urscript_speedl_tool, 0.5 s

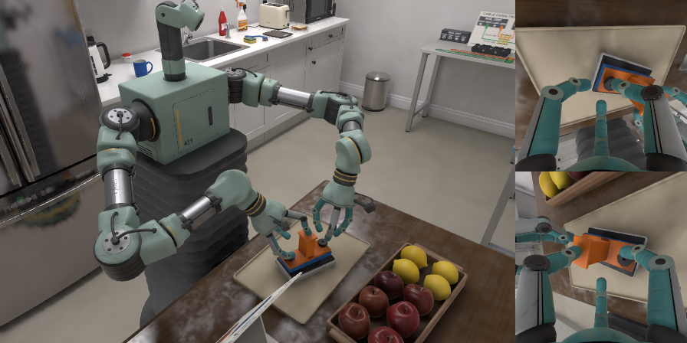R 92 697 739, 64 76 5, -76 64 -7, 64, tips 0 -40 146, 35 20 146, -34 20 146. L 190 712 788, -21 95 -23, -18 -27 -95, 35, tips 0 26 147, 22 -13 146, -22 -13 147. Base. Camera 798, 0 55 84, 100 1 0

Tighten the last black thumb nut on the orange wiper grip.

speedl(in_tool([0.001, 0.000, 0.000, 0.00, 0.00, 0.00]), a=5) # right
rq_move(167) # right
set_thumb([0.000, 0.000, 0.000]) # right
set_index([0.000, 0.000, 0.000]) # right
set_middle([0.000, 0.000, 0.000]) # right
speedl(in_tool([-0.022, 0.027, 0.038, 0.18, 0.21, -0.84]), a=5) # left
rq_move(191) # left
set_thumb([0.000, 0.000, 0.000]) # left
set_index([0.000, 0.000, 0.000]) # left
set_middle([0.000, 0.000, 0.000]) # left
set_base([0.000, 0.000, 0.000])
